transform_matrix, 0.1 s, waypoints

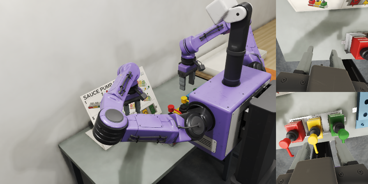R 312 -80 253, 1 0 -100, -1 -100 0, 62. L 383 232 222, 0 0 -100, -26 -97 0, 43. Base. Camera -325 817 925, 63 -56 -54, -69 -72 -7
right matrix: 1.000 -0.012 0.009 0.312 -0.012 -1.000 0.001 -0.080 0.009 -0.001 -1.000 0.253; gripper: 0.062
left matrix: 0.966 -0.257 0.002 0.383 -0.257 -0.966 -0.004 0.232 0.003 0.003 -1.000 0.222; gripper: 0.043
base: 0.000 0.000 0.000

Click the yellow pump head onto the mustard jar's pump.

right matrix: 1.000 -0.016 -0.001 0.322 -0.016 -1.000 0.003 -0.130 -0.001 -0.003 -1.000 0.282; gripper: 0.065
left matrix: 0.967 -0.256 0.002 0.383 -0.256 -0.967 0.001 0.232 0.002 -0.001 -1.000 0.221
